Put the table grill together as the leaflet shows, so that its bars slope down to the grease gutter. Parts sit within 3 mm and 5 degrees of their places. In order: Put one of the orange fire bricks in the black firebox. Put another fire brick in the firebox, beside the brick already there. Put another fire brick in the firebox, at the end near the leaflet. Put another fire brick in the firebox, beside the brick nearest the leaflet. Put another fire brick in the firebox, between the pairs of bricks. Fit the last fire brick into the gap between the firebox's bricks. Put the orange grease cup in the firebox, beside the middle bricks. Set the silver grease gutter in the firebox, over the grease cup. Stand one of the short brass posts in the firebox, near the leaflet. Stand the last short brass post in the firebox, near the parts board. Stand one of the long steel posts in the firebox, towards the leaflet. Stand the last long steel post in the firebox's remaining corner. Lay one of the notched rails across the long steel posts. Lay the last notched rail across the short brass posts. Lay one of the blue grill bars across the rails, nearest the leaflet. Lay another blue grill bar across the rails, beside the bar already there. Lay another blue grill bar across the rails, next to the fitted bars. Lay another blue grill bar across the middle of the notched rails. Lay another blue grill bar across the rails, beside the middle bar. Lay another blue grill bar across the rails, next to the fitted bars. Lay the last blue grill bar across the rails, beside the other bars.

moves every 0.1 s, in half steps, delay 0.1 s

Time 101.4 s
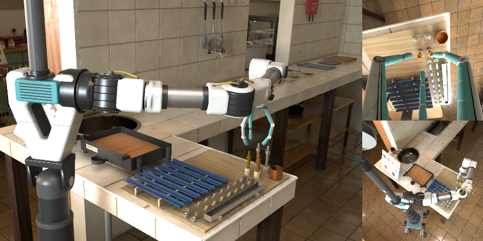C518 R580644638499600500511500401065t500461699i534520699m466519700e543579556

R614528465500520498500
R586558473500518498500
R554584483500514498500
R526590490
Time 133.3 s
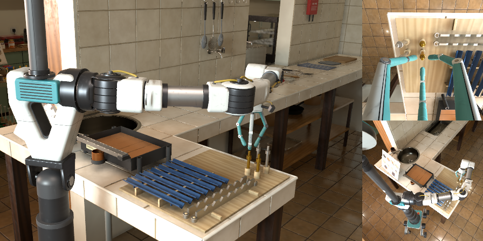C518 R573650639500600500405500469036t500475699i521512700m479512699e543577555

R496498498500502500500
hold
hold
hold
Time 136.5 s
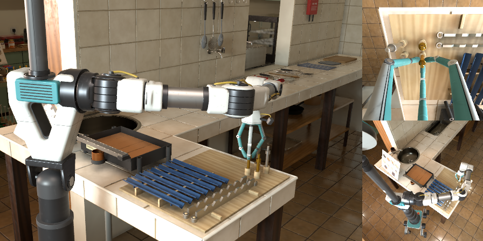C518 R573662639500600500405500470014t500486698i510507698m488507698e543579555

R496424500t500517494m522485490
R486388502
R470376506
R442386513
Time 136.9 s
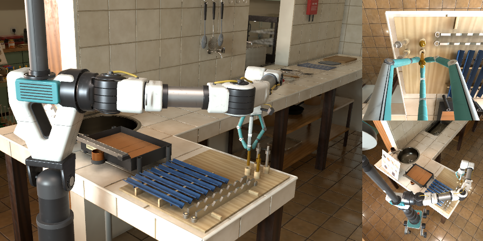C518 R573649640500600500405500470014t500486698i510507698m488507698e543578555

R414406525
R390440531
R374466537
R368486537
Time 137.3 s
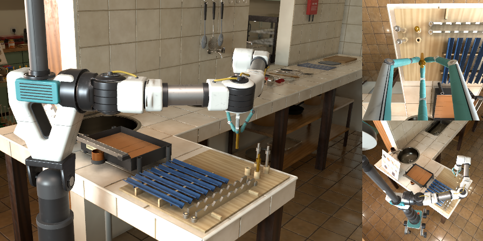C518 R558635644500600500405500470014t500486698i510507698m488507698e543575557

R366494539
R366496537i480486490
R364496537
R364496537
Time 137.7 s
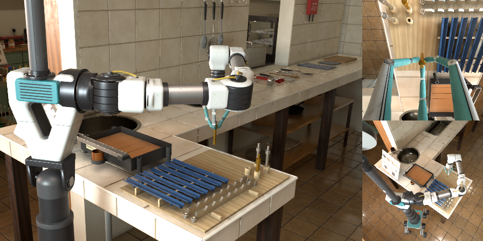C518 R535634651500600500405500470014t500486698i510506698m488507698e542576563

R366496539
R366496539m521484490
R366498539
R366498537e479484574
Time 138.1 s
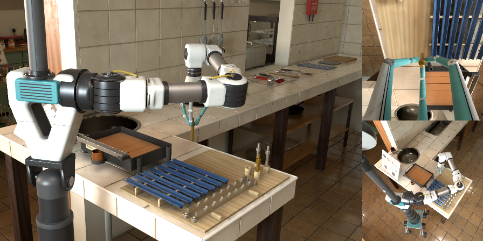C518 R512634659500600500405500470014t500486698i510506698m488507698e540577574

R366498537e475482576
R366494537e469484580
R366496537e463496586
R366496539
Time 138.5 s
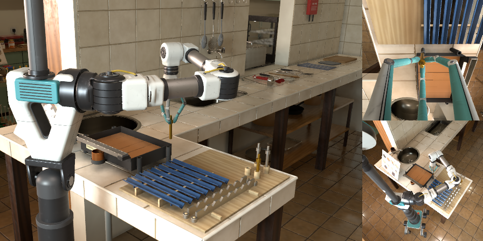C518 R489634666500600500405500470014t500486698i510506698m488507698e535574589

R366498539
R366496539
R366496537
R366496537
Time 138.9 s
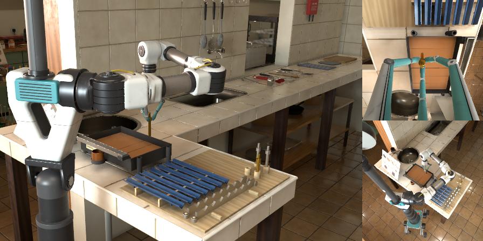C518 R466634673500600499405500470014t500486698i510506698m488507698e526574606

R366498537
R366498537
R366498539
R368496539
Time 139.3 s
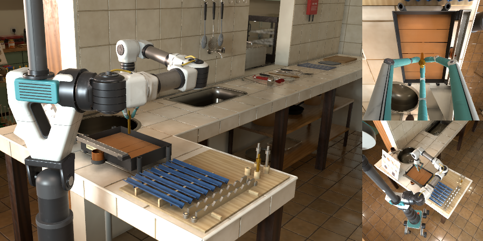C518 R444634680500600499405500470014t500486698i510506698m488507698e512574623

R368496537
R366496537
R366496537
R366496537
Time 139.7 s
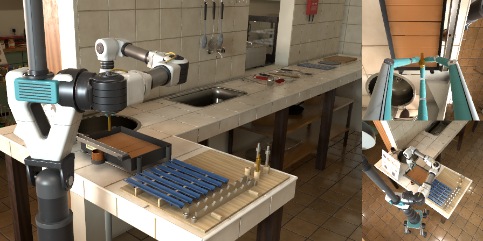C518 R421634687500600499405500470014t500486698i510506698m488507698e495573636

R370498537e386488545
R386506531
R408516525
R440532513
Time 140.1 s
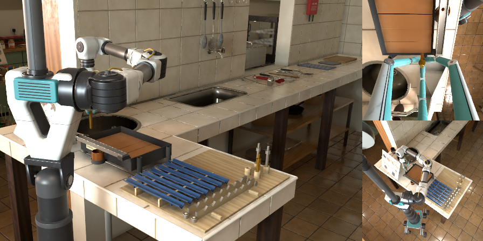C518 R399635694500600499405500470014t500486698i510506698m488507698e474572644

R470538508
R490530502
hold
hold
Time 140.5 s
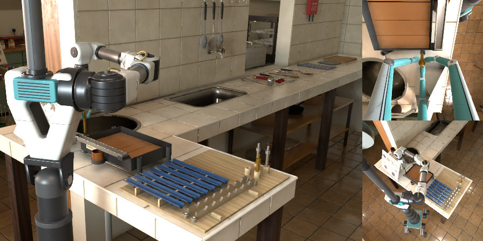C518 R394640696500600499405500470014t500486698i510506698m488507698e468574646

R496498496502500500500
Rt500517494i480487491m522483489
hold
hold
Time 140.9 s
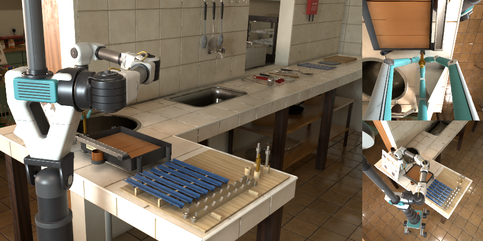C518 R394641696500600500405500470014t500485698i510506698m488506698e468575646

hold
R498498498
R498500498
hold
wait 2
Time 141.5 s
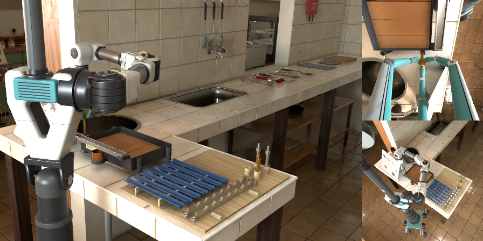C518 R394641696500600500405500470014t500485698i510506698m488506698e468575646

R496504494
R496510492502498500500
R496518492i481486491m522484489
R496518496
R496512498
